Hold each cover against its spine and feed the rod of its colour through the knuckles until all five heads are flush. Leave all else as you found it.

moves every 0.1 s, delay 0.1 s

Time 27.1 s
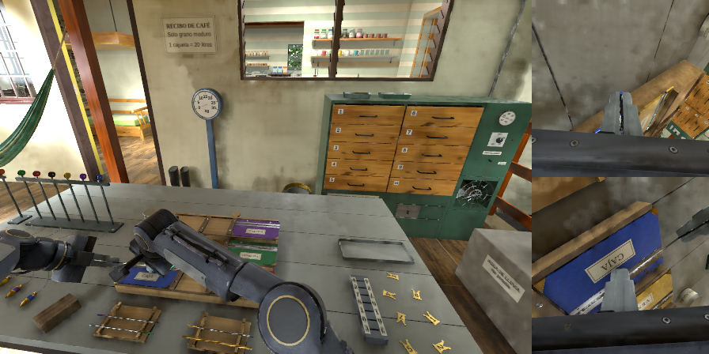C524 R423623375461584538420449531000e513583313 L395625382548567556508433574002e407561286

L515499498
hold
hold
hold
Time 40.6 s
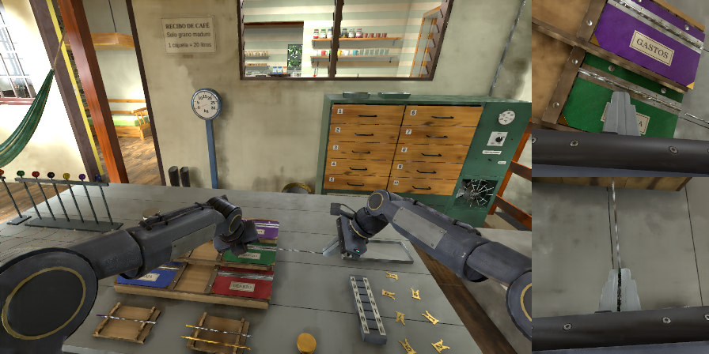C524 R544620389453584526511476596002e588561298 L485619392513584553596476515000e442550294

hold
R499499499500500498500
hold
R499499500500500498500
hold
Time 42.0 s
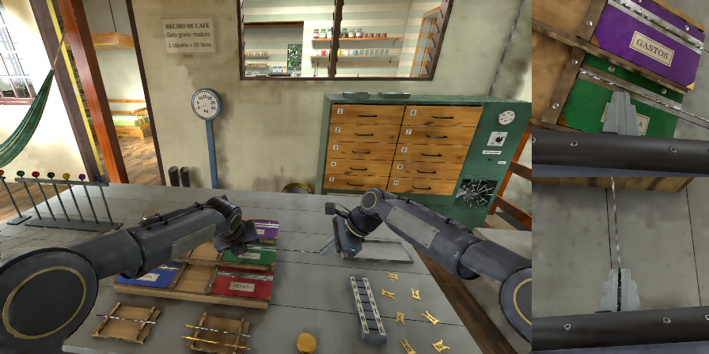C524 R542621390455586526511476597002e587562299 L485619392513584553596476515000e442550294

R498499499
hold
hold
R497499500
R493499500
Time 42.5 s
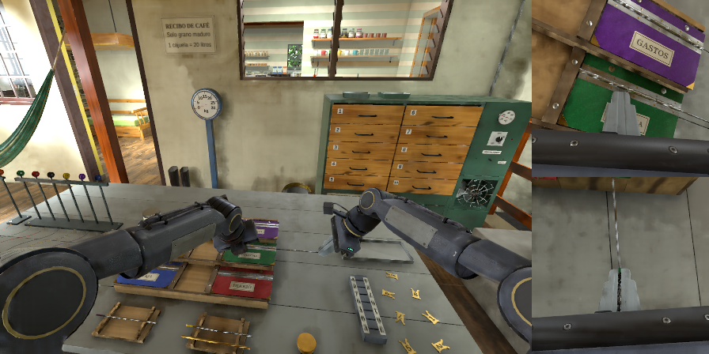C524 R541620390455585526510476596002e587562299 L485619392513584553596476515000e442550294

R488499501
R484499501
R479499502
R474499502
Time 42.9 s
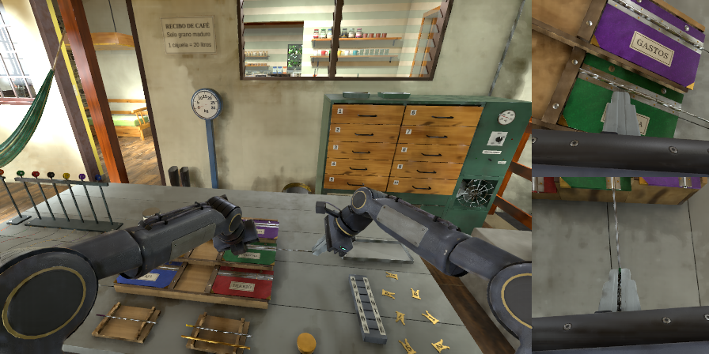C524 R535620391455586526510476597002e585562300 L485619392513584553596476515000e442550294

R471499503
R470499503
R469499503
R467499503
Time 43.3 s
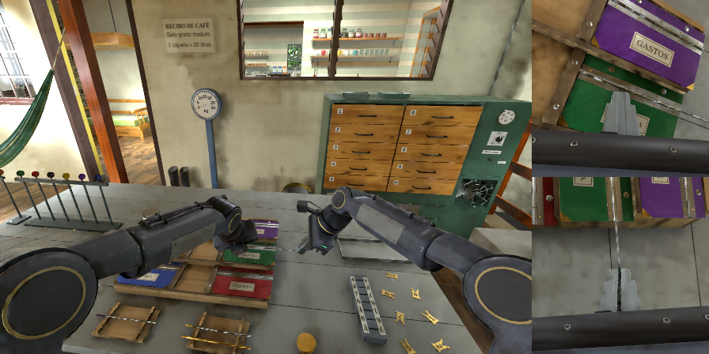C524 R524621392456586526511476597002e579562304 L485619392513584553596476515000e442550294

R469498503 L500501499
R476498502501500502514
R485498501 L500501499
hold
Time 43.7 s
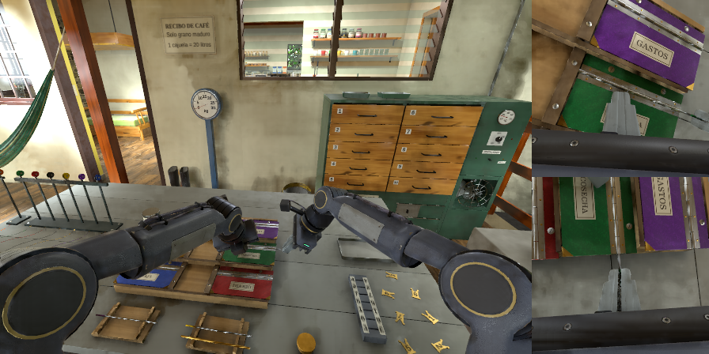C524 R514621393456586526511476597002e573562307 L485619392513584553596476515000e442550293

R497499499
R500500499
L499501499
hold
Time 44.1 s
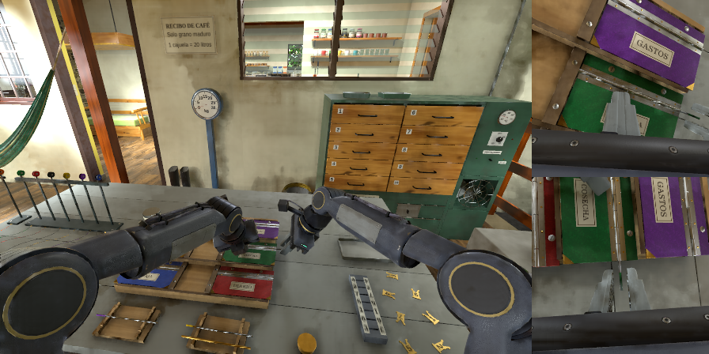C524 R513621393455585527511476596016e573562307 L485619392513584553596476515000e443550293

R500499499
R500499499
R502499499
R505499499500500499500
R509501498499501493500
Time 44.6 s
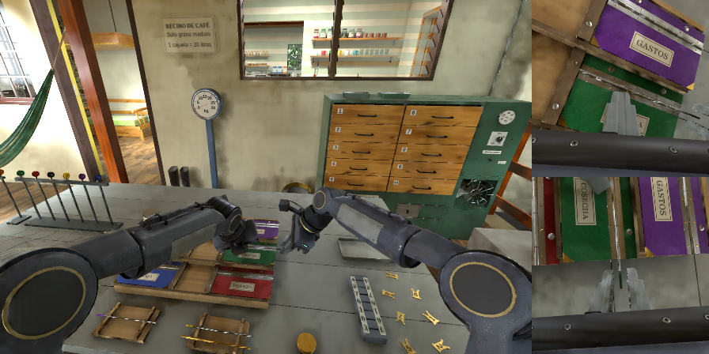C524 R514620393455585527511476596016e573562307 L485619392513584553596475515000e442550293

R512502497498503487500
R511502497498505481500 L500501499
R511502498497506476500
R509501498497506476500e469501508
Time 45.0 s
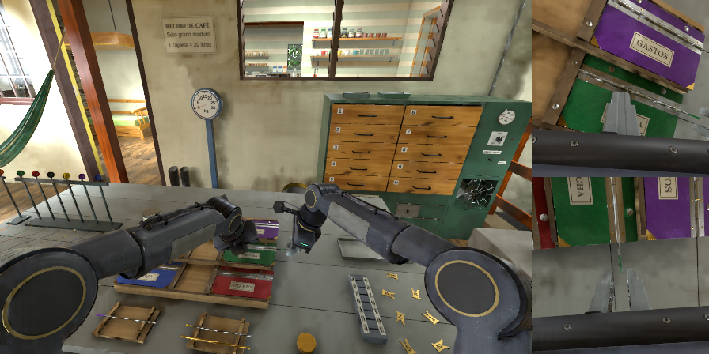C524 R519622392476594526511476596016e568560306 L485619392513584553596476515000e442550293

R508500498498505479484
R505500499499503487500
hold
R500500499500501498500
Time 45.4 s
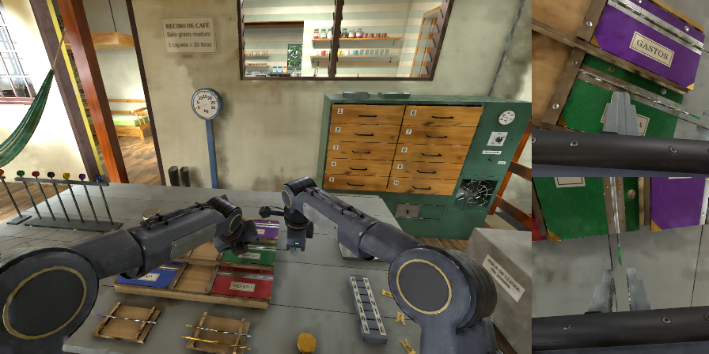C524 R522622392502597524510476596016e557561308 L485619392513584553596475515000e443550293

R498500499
R493500500500500500500
R488499501
R483499501
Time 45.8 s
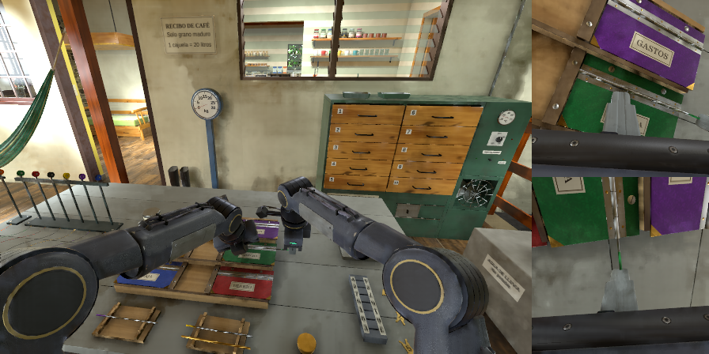C524 R520622392503597524511476596000e555561309 L485619392513584553596476515000e443550293

R479499501
R481500501
R484499501
R488500500
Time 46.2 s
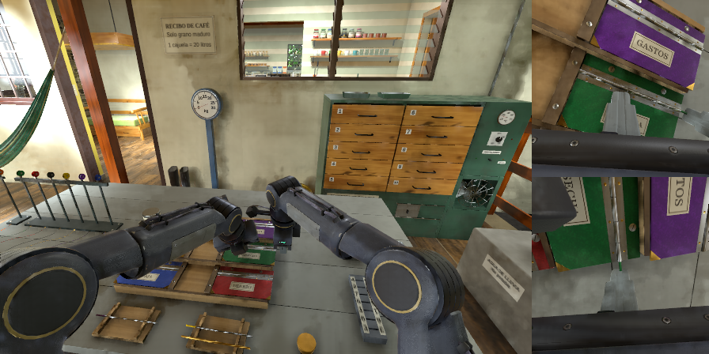C524 R513622393503597524511476596000e550563311 L485619392513584553596476515000e443550293

R490500500
hold
hold
R501499498
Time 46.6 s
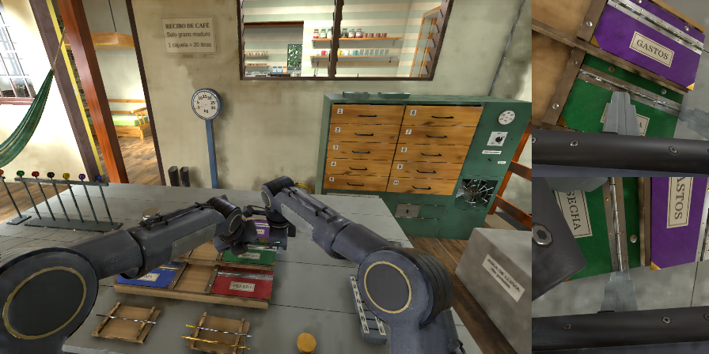C524 R511622393504597524511476596000e548564312 L485619392513584553596476515000e443550294

R507499498
R510498498
R509498498
R505499498
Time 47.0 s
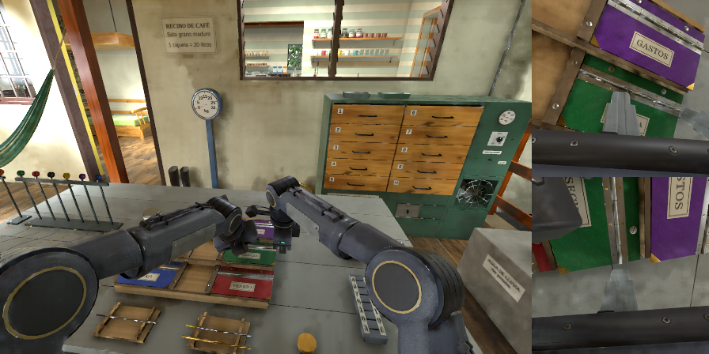C524 R514622393503597524511476596000e550563311 L485619392513584553596475515000e443550293

L499501499
hold
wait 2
R501496499501497501500 L500498499
R500491498503493501500 L499495498
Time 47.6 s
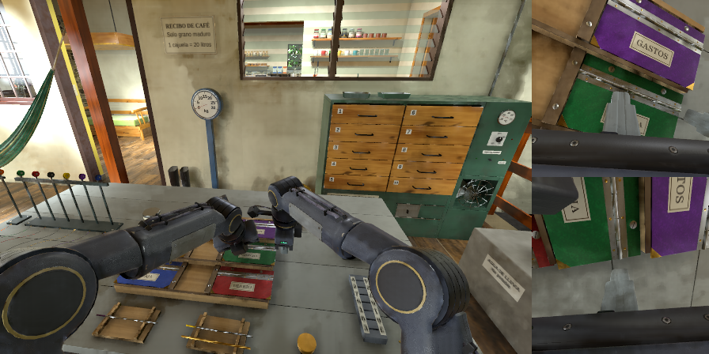C524 R514622393503597524511476596000e551563310 L485619392513584553596475515000e443550293

R498485497506485503500 L498490495499499499500
R494482497508478504500 L496484490497496497500
R491481496511473504500 L489482481494490494500
R489480497514472503500 L485486470490484491515
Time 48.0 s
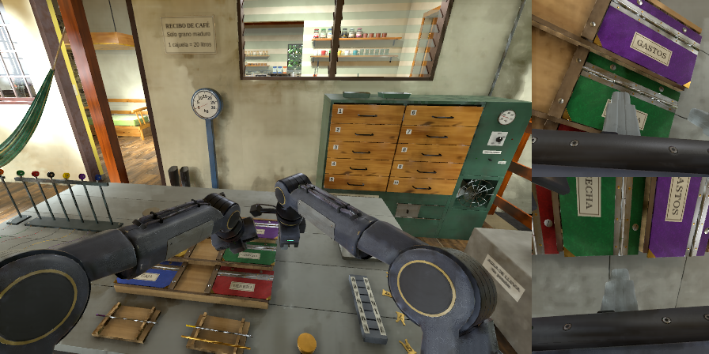C524 R513617392493595531492469595000e557559306 L484615390513584552595474518000e442549291

R488480497516472502500 L482490462486480488500
R487482497516473502500e524496489 L481496458484477488500
R487483497517475501500 L479500457484476489500
R487484497519475500500 L479502456484475489500
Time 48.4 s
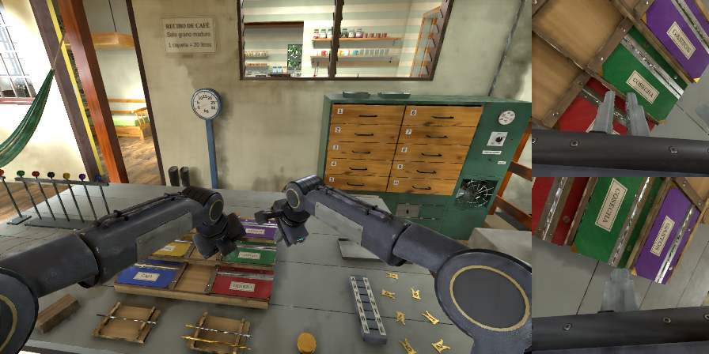C524 R509610391476587543461451578000e567555300 L478611378515590542583466543013e436545281

R485485497520476499500 L478504455484474490500
R487488497519479499500 L479506456483474492500
R490492497515485499500 L480507456483474493500
R493496498510490499500 L481509458484475494500
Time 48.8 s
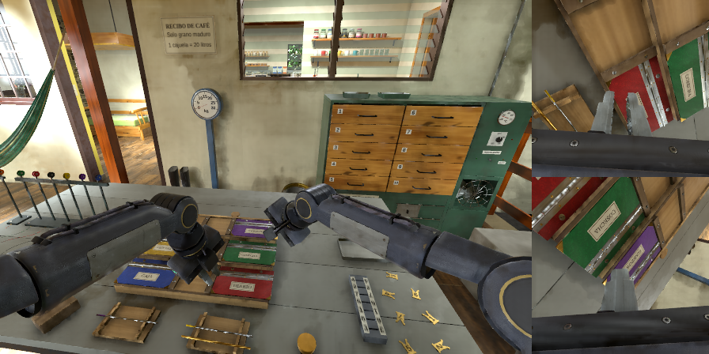C524 R503603390459574554438434543000e575554296 L469613359517595526554469578015e431543270

R495498498 L482510462486479496500
R498499499501499500500 L485511468489484497500
L491508478493490498500
R501500499 L496505488497495500500
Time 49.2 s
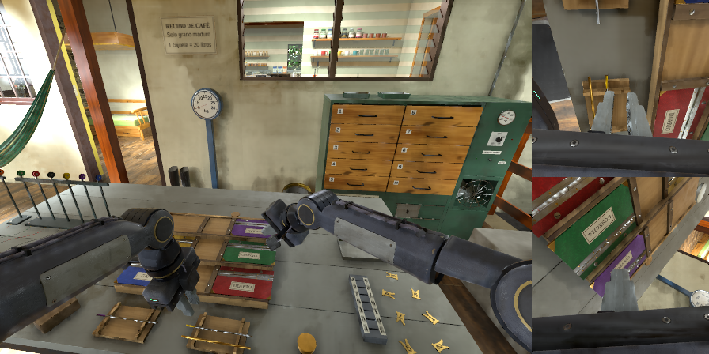C524 R500602390452567557433430526000e577555295 L461618340519598510519487597015e427543261

hold
hold
hold
L500500499
hold
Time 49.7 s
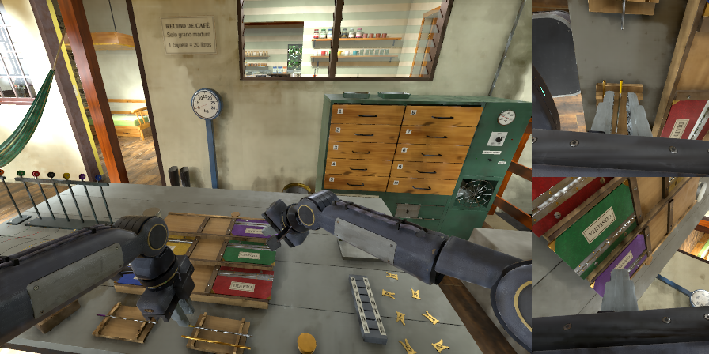C524 R500602390452567557433430526000e577555295 L460619337519598508515489598015e427543260

R501500499
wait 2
L500499499
hold
L500500499
L502508500
L504516501
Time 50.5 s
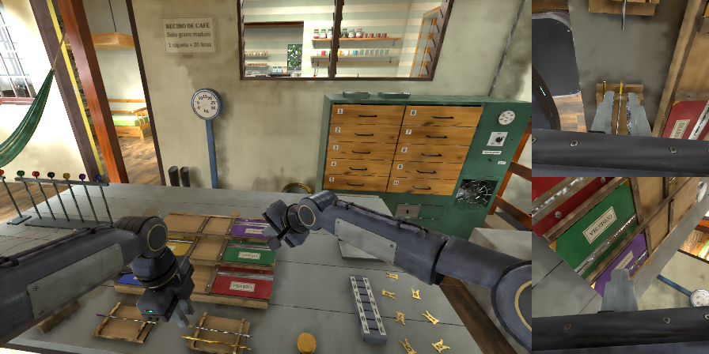C524 R500602390452567557433430526000e577555295 L460619337519598508515489598015e427543260

L504518501
L503515501
L502509500
L501504500
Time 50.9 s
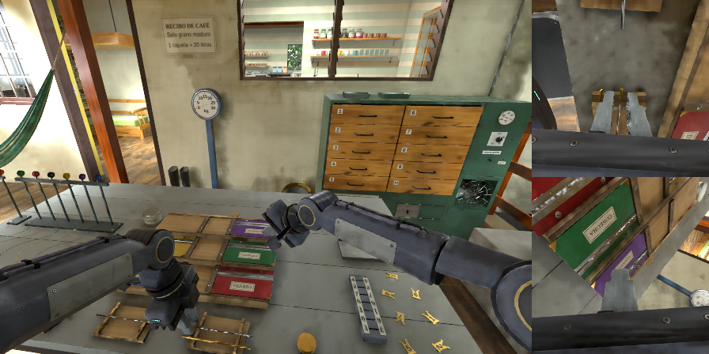C524 R500602390452567557433430526000e577555295 L461627338518598508515489598015e428543263

hold
L500500499
L500499499500500500485
hold
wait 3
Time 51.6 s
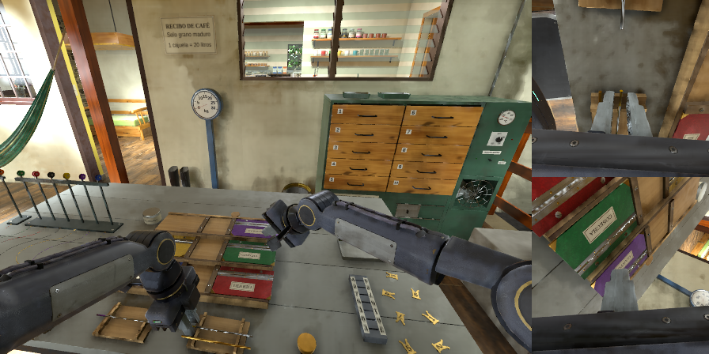C524 R500602390452567557433430526000e577555295 L461627338519598508515489598015e428543263

hold
hold
hold
R494497500 L500497500
R485495500 L498492502
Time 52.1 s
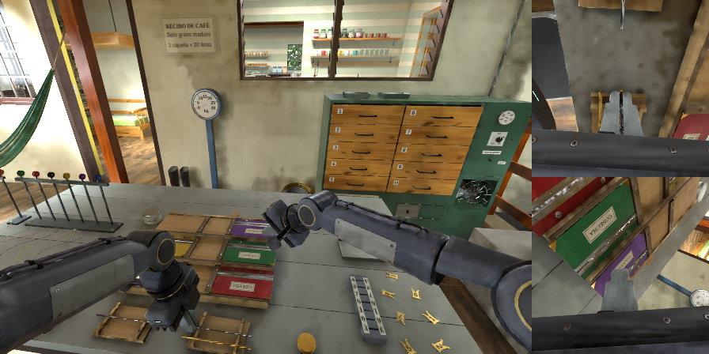C524 R500602390452567557433430526000e577555295 L461627338519598508515489598002e428543263

R469495501 L490486510503500499500
R456496503 L481481520506500499500
R445499503 L470481530509499498500
R440501503e458510521 L462483540512499498500
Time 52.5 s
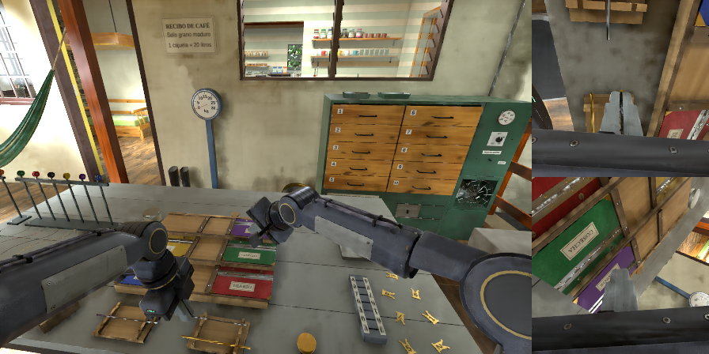C524 R488601391452567557433430526000e568555299 L457622343519597512515485598002e427543263

R440503504 L459487544515499498500
R439506504 L458489546516499498500
R441507503 L458491545515499498500
R443509503 L457492547516499498500
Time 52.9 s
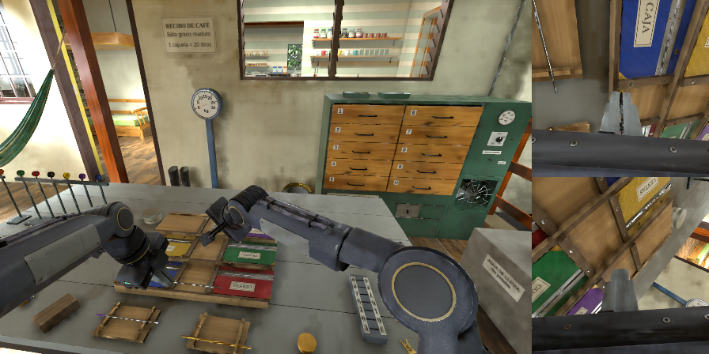C524 R462602392453567557433431526000e549560307 L440616361522592531513466593002e427544266

R454509503 L458494546516499499500
R465509501 L458494546515499499500
R480506501 L459495545515499498500
R490504500 L457497546516499498500
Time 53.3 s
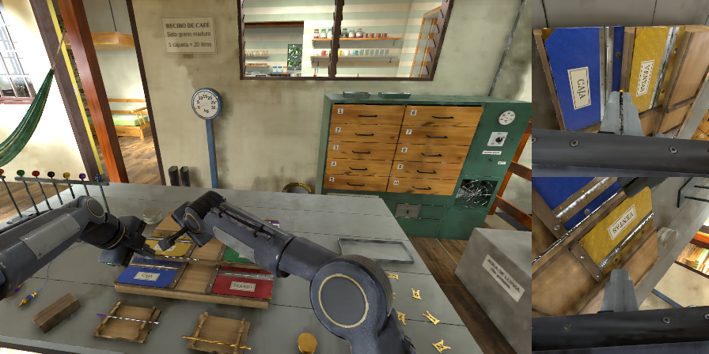C524 R441607393453567557433431526000e530568311 L420613381524583551511446583002e424548277

L459499544515499498500
L463500540513499498500
L470502532510499499500
L481503521506499499500
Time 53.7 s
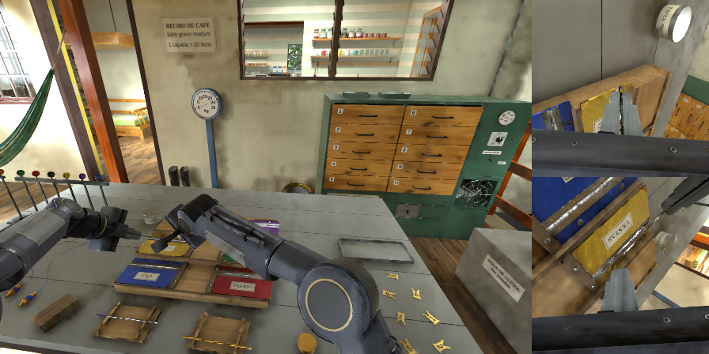C524 R438608393452567557433430526000e527570311 L402613400525570567508429570002e417557290

L492501510
R501499499
hold
hold
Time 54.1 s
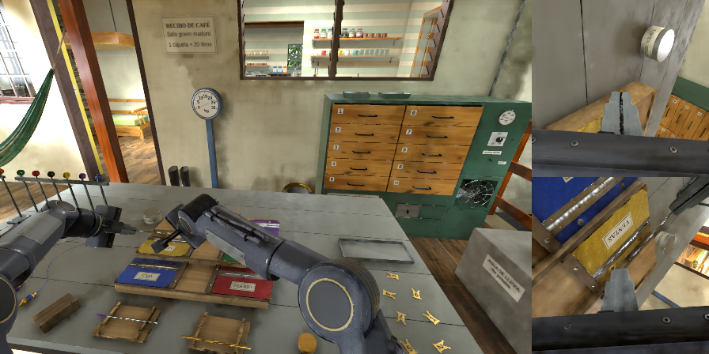C524 R438608393452567557433430526000e528569311 L396614406525566571507426567002e414562294

L501499500
hold
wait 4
R502499499
hold
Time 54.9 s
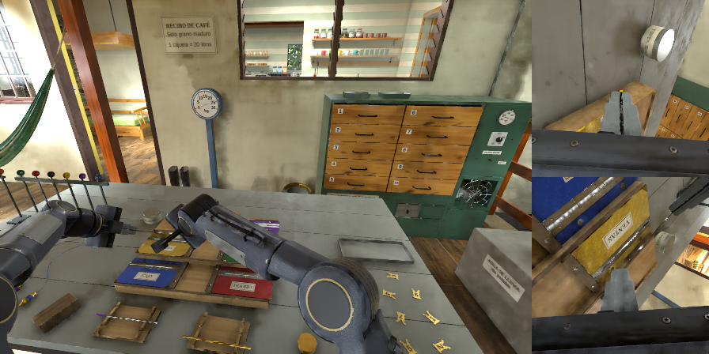C524 R438608393452567557433430526000e528570311 L396614406525566571507426567002e414562294

hold
hold
R496498500 L493499500
R491499502 L484499501
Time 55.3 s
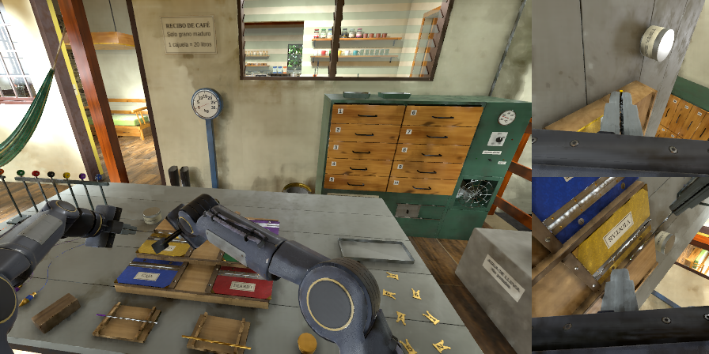C524 R438608394452567557433430526000e528569311 L396614406525566571507426567002e414562294

R482507506 L471501503
R478514509 L461501505
R480519507 L456503505
R488518504 L459505504
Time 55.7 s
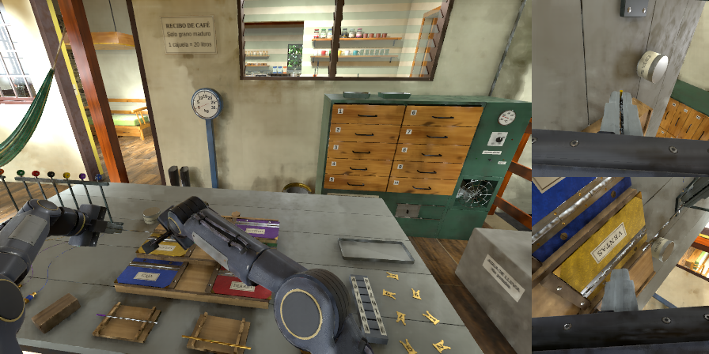C524 R431611396453567557433431526000e519577313 L384615408525566571507426567002e409569299

R495513502 L472509503
R499509501 L485512501
R501505501 L497509500
R502503501 L503505499
